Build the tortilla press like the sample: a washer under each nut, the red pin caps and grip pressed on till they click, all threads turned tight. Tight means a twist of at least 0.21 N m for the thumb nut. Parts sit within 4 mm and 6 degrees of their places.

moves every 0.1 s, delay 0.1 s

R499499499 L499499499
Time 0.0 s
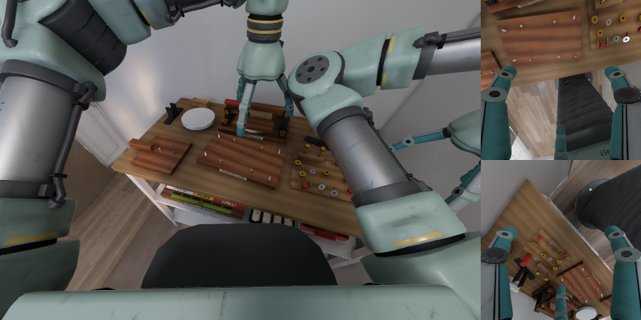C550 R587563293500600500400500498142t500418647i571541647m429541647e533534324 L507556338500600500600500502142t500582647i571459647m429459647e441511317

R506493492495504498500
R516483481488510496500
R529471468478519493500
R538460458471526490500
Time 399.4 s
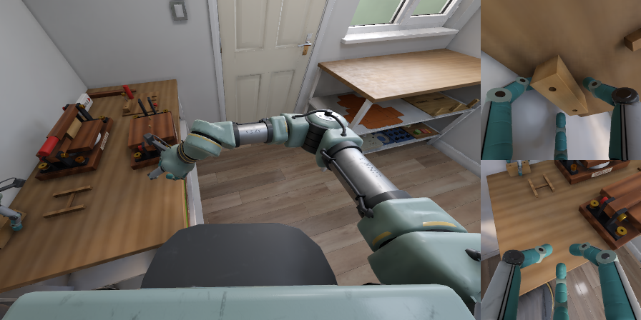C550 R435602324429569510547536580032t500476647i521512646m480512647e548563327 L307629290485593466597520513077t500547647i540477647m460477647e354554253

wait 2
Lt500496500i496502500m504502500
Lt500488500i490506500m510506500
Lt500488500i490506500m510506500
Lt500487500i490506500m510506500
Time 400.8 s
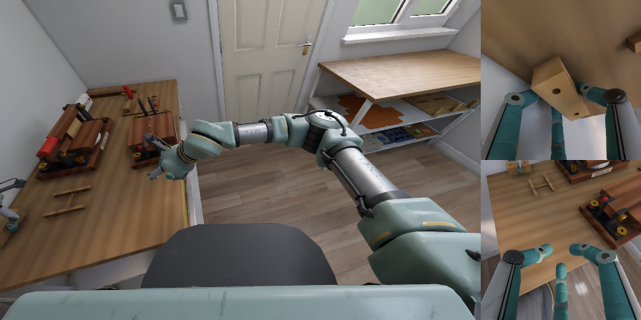C550 R435602324429569510547536580032t500476647i521512646m480512647e548563327 L307629290485593466597520513029t500533647i510485641m491485641e354554253

Lt500463482i491522491m509522491
Lt500463481i491523490m508523490
hold
Lt500462481i492524489m507524490
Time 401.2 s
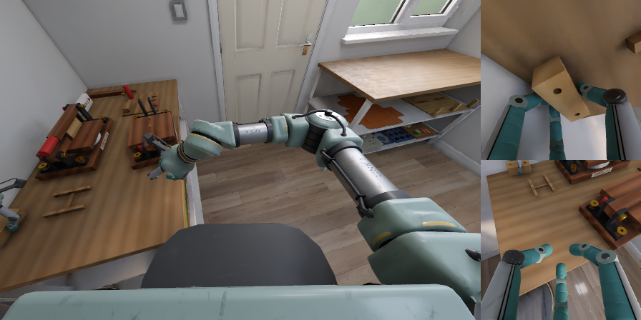C550 R435602324429569510547536580032t500476647i521512646m480512647e548563327 L307629290485593466597520513027t500533647i506485640m495485640e354554253

hold
Li493525489m505525490
hold
Lt500462480i495526490m504525491
Li496526490m503526491
L502497498
Li497526491m502526492
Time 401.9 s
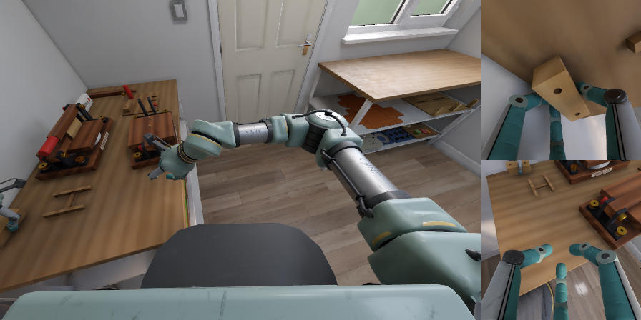C550 R435602324429569510547536580032t500476647i521512646m480512647e548563327 L307629290485593466597520513027t500533647i507486640m494486640e354554253

Lt500461479m501526492
L502497499i498527491m500526492
hold
Li500527491m499527493
Lm498527493
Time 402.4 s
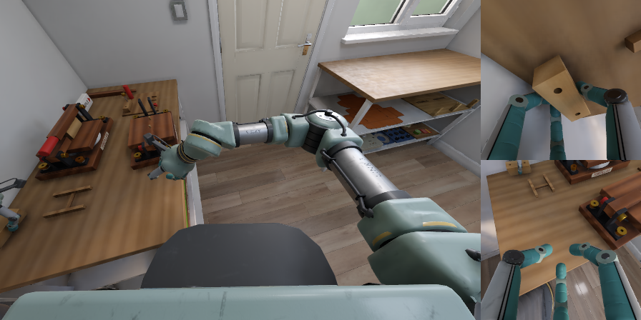C550 R435602324429569510547536580032t500476647i521512646m480512647e548563327 L307629290485593466597520513027t500534647i507486641m494486641e354554253

Li501528492
L501494499
L501487499
L508479499
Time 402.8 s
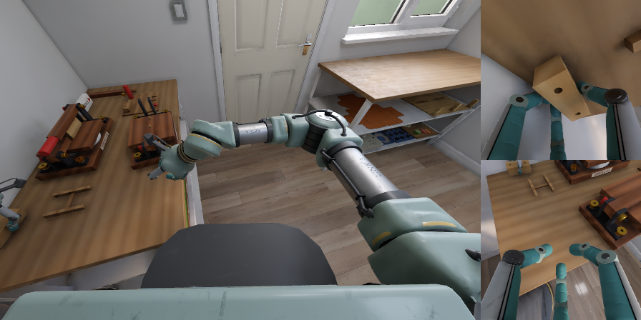C550 R435602324429569510547536580032t500476647i521512646m480512647e548563327 L307629290485593466597520513026t500534647i508487641m494487641e354554253

L522472501500500499500
L537471503500500498500
L550473505500501496500
L558477505500501495500t500459478i501527492m498526493
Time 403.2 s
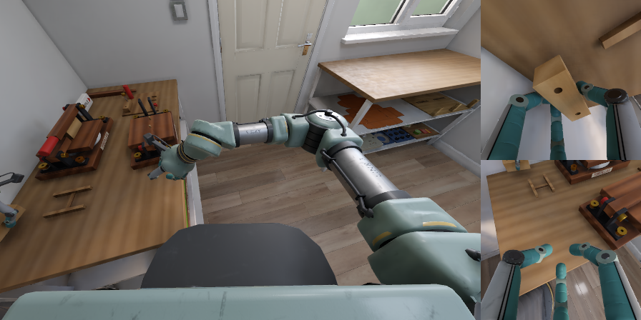C550 R435602324429569510547536580032t500476647i521512646m480512647e548563327 L314622291486593466597519513026t500534647i508487641m494487641e353552249

L562481505500500495500
L563482506501500495500
L563483505500500495500
L559484505500500495500
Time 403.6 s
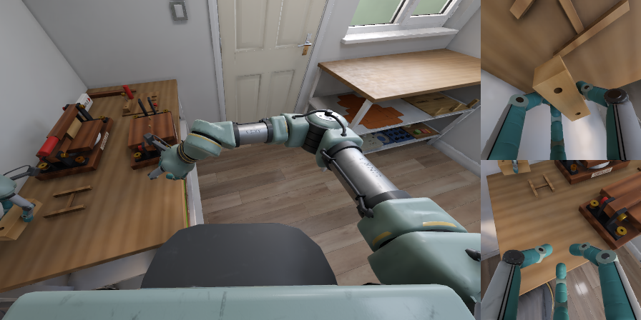C550 R435602324429569510547536580032t500476647i521512646m480512647e548563327 L332616293491594467598514513026t500534647i508487641m494487641e352551244

L552486505500500495500
L540489503
L525493502
hold
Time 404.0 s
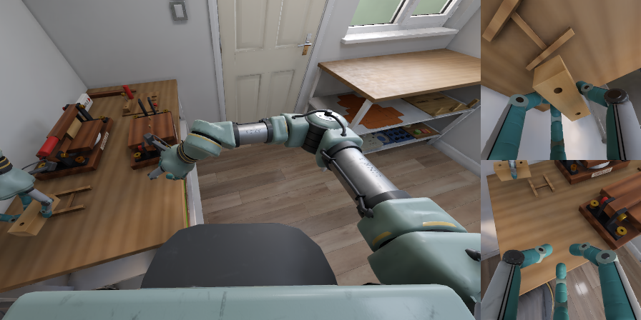C550 R435602324429569510547536580032t500476647i521512646m480512647e547563327 L348612295495594467599510513026t500534647i508487641m494487641e352550243

L505497499500500499500i502527492m497526493
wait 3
L501498499
hold
L501499499
hold
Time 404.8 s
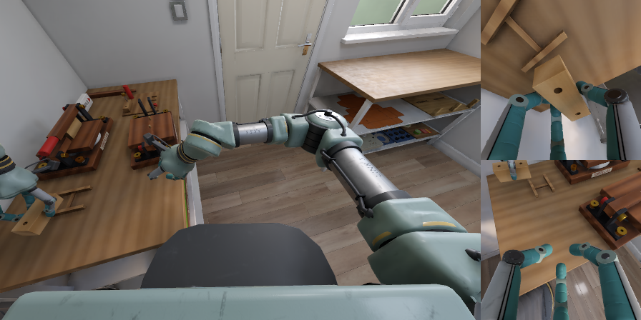C550 R435602324429569510547536580032t500476647i521512646m480512647e547563327 L349612295496594467599509512027t500534647i508487641m494487641e352550244

L501499499
hold
hold
B500497501
B502487503
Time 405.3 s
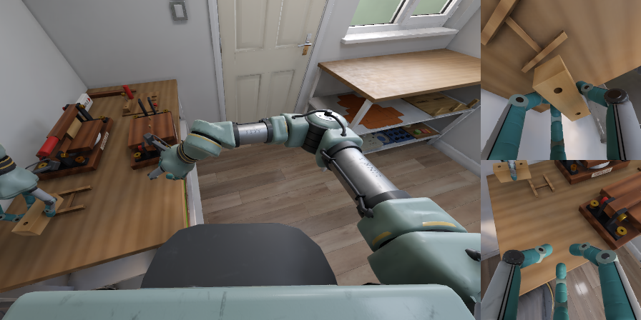C550 R435602324429569510547536580032t500476647i521512646m480512647e547563327 L349612295496594467599509512027t500534647i508487641m494487641e352550244

B504472506
B506458509
B507447511
L506495500 B508440512
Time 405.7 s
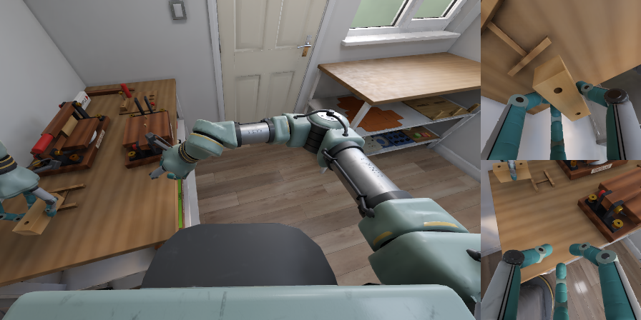C550 R437602325429570510547536580032t500476647i521512646m480512647e549563326 L351613295496594467599509512027t500534647i508487641m494487641e352550244

B508437513
B508439513
B508444512
B507453510
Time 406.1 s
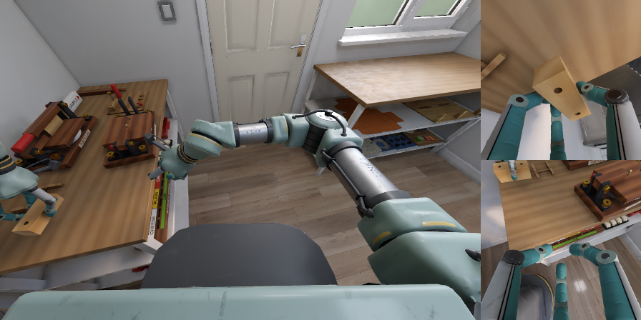C550 R435602324428569510547537580032t500476647i521512646m480512647e544563326 L349612295495594467599509512027t500534647i508487641m494487641e348550244

B505465508
B502479504
B501492502
B504500501
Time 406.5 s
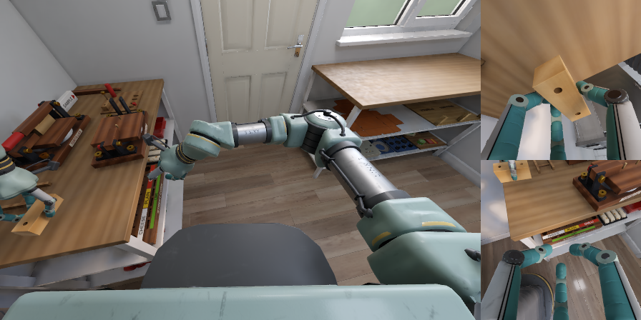C551 R434602324428569510547537580032t500476647i521512646m480512647e544563326 L348612295495594467599510512027t500534647i508487641m494487641e350550243

B509503502
B515502503
B521502504
B527502505
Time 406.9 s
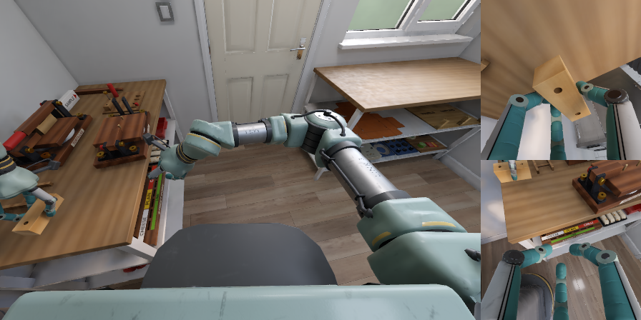C550 R435602325429570510547536581032t500476647i521512646m480512647e548563327 L349613296496594467599509513027t500534647i508487641m494487641e354551245

B532503506
B536504508
B541505509
B545506509
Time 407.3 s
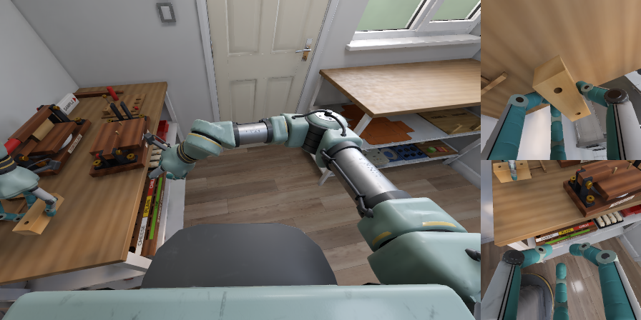C550 R435602325429569510547537580032t500476647i521512646m480512647e547563325 L349612295495594467599509512027t500534647i508487641m494487641e352550243

B548506510
B551506511
B555506511
B557507511
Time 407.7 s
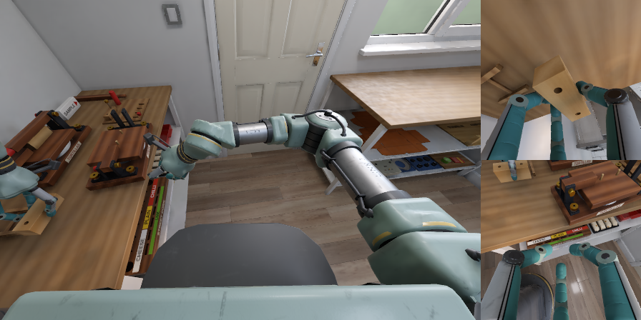C550 R435602324429569510547536580032t500476647i521512646m480512647e548563324 L349612295496594467599509512027t500534647i508487641m494487641e353550242

B558507512
B560507513
B561507513
B561508512
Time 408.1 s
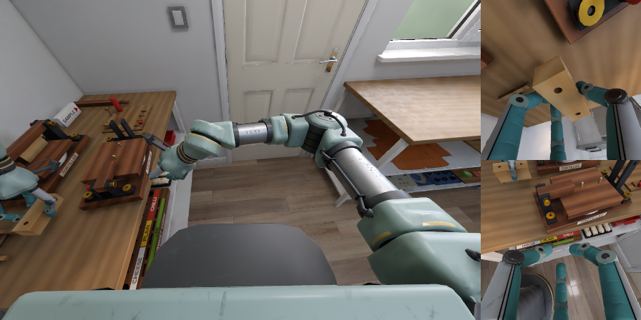C550 R435602324429569510547536580032t500476647i521512646m480512647e548563323 L349612295496594467599509512027t500534647i508487641m494487641e353550242

B560507512
B559507512
B557507512
B555507511
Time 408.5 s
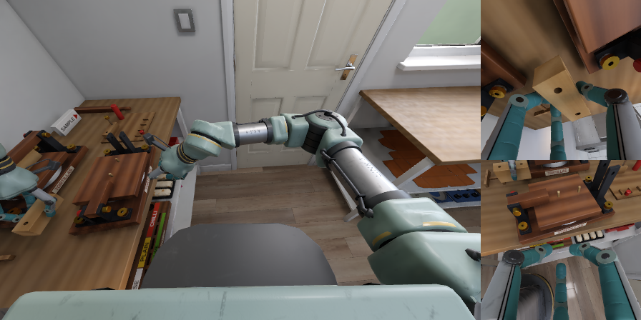C550 R435602324429569510547536580032t500476647i521512646m480512647e548563323 L349612295496594467599509512027t500534647i508487641m494487641e353550241

B553506511
B550506511
B546506510
B542505509
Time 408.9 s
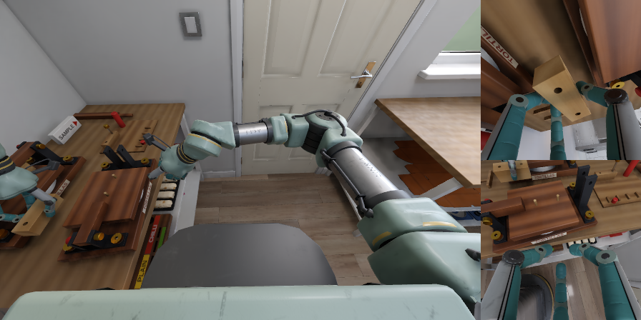C551 R435602324429569510547536580032t500476647i521512646m480512647e548563324 L349612295496594467599509512027t500534647i508487641m494487641e353550241

B538504508
B533504507
B528503505
B523502504
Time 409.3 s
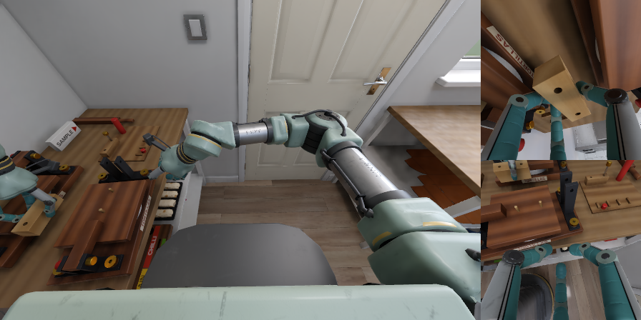C551 R435602324429569510547536580032t500476647i521512646m480512647e548563324 L349612294496594467599509512027t500534647i508487641m494487641e353550242

B518502504
B512502503
B506501501
hold
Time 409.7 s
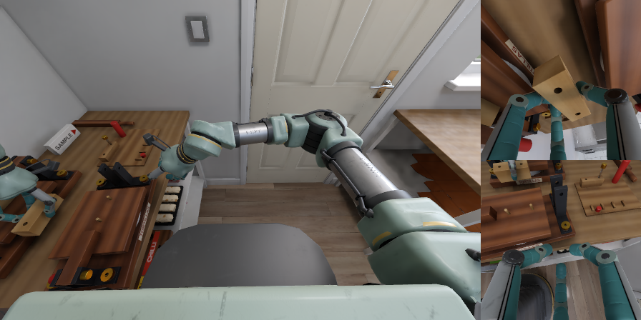C551 R435602324429569510547537580032t500476647i521512646m480512647e547563326 L349612294496594467599509512027t500534647i508487641m494487641e352550242

hold
hold
hold
hold
